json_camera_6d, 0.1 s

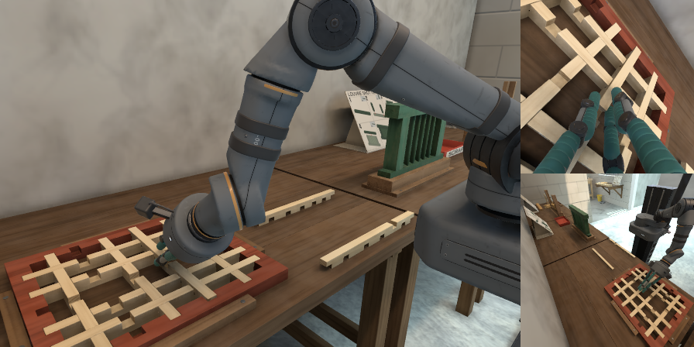R -185 156 686, -52 41 75, -41 -89 20, 21. Base. Camera 397, 1 -95 -31
{"arm": {"position": [-0.185, 0.156, 0.686], "rotation": [-0.748, 0.205, -0.631, -0.412, -0.889, 0.201], "gripper": 0.021}, "base": [0.000, 0.000, 0.000]}

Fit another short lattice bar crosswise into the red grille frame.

{"arm": {"position": [-0.185, 0.160, 0.687], "rotation": [-0.748, 0.206, -0.631, -0.413, -0.888, 0.200], "gripper": 0.009}, "base": [0.000, 0.000, 0.000]}
